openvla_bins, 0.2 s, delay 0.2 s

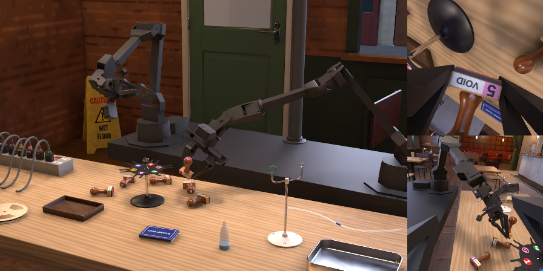R -192 -143 1912, 85 18 -49, -48 -9 -87, 66. L -47 107 1753, -61 79 -5, 75 56 -35, 39. Camera 689, -1 -96 -28

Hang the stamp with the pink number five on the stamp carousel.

128 128 128 128 128 128 255 122 125 135 93 163 138 113
